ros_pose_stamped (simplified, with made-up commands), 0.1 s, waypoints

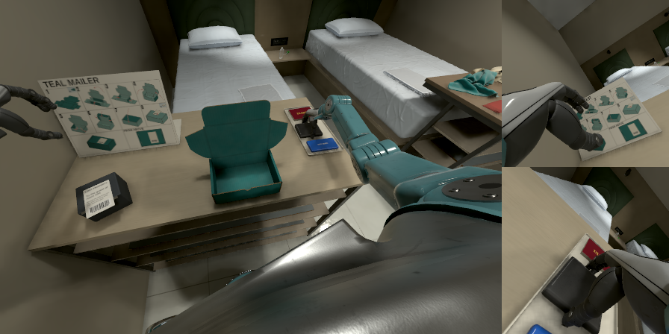R 573 -571 19, 0 0 -100, 95 -30 0, 89, tips 15 -7 124, 21 97 125, 4 97 125. L 613 230 323, 46 -26 -85, -87 4 -49, 57, tips 15 -11 124, 21 -83 126, 4 -83 125. Base. Head -27 53. Camera 131 -33 562, 53 -27 -80, -45 -89 0
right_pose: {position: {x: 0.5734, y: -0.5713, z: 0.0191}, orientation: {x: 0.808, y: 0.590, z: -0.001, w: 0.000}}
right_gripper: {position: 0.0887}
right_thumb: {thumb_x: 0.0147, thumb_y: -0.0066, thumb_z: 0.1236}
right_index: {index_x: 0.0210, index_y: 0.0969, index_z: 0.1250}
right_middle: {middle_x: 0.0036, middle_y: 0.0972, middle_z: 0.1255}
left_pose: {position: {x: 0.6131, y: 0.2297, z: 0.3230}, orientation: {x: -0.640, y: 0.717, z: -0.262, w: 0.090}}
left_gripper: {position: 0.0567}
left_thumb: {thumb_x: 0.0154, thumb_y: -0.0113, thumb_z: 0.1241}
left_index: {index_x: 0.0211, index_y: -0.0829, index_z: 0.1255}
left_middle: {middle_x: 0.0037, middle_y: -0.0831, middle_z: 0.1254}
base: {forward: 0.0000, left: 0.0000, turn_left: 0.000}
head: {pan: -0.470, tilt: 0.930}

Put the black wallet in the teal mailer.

right_pose: {position: {x: 0.5704, y: -0.5704, z: 0.0201}, orientation: {x: 0.805, y: 0.594, z: 0.001, w: 0.002}}
right_gripper: {position: 0.0718}
right_thumb: {thumb_x: 0.0159, thumb_y: 0.0161, thumb_z: 0.1258}
right_index: {index_x: 0.0211, index_y: 0.0860, index_z: 0.1271}
right_middle: {middle_x: 0.0046, middle_y: 0.0963, middle_z: 0.1256}
left_pose: {position: {x: 0.6133, y: 0.2293, z: 0.3222}, orientation: {x: -0.636, y: 0.720, z: -0.261, w: 0.091}}
left_gripper: {position: 0.0572}
left_thumb: {thumb_x: 0.0155, thumb_y: -0.0111, thumb_z: 0.1241}
left_index: {index_x: 0.0212, index_y: -0.0832, index_z: 0.1256}
left_middle: {middle_x: 0.0036, middle_y: -0.0830, middle_z: 0.1255}
base: {forward: 0.0005, left: -0.0001, turn_left: 0.000}
